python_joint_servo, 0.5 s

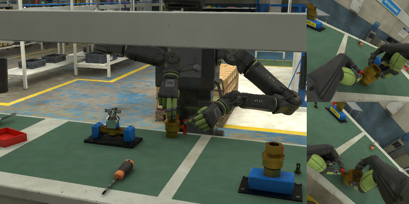R joints 104 14 -102 111 -118 77 -85, 440 43 970, -1 0 -100, 99 15 -1, 38, tips 15 20 124, 23 73 125, 6 73 125, -10 43 56, -22 42 51. L joints 11 54 -32 131 27 -34 99, 430 98 940, 20 -88 -43, -98 -22 0, 0, tips 15 -39 123, 17 -53 125, 6 -44 71, -10 -40 63, -21 -39 57. Torso joints 402. Base. Camera 1931 449 1410, -92 -30 -24, -31 95 0
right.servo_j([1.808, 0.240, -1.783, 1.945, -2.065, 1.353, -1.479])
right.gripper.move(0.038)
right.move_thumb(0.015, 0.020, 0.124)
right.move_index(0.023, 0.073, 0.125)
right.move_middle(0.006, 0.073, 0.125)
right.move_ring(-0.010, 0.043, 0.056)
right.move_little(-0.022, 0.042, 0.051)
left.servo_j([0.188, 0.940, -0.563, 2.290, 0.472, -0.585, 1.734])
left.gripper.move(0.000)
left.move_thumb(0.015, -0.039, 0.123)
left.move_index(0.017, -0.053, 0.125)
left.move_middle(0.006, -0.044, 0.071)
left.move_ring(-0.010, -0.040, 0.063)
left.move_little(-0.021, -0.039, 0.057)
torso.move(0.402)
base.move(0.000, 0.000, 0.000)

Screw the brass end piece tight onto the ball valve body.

right.servo_j([1.809, 0.191, -1.779, 1.912, -2.040, 1.446, -1.353])
right.gripper.move(0.023)
right.move_thumb(0.019, 0.051, 0.114)
right.move_index(0.022, 0.057, 0.121)
right.move_middle(0.005, 0.058, 0.120)
right.move_little(-0.021, 0.042, 0.051)
left.servo_j([0.187, 0.943, -0.561, 2.291, 0.474, -0.583, 1.735])
left.move_thumb(0.019, -0.071, 0.107)
left.move_index(0.023, -0.022, 0.106)
left.move_middle(0.006, -0.044, 0.064)
left.move_ring(-0.010, -0.041, 0.058)
left.move_little(-0.021, -0.040, 0.053)
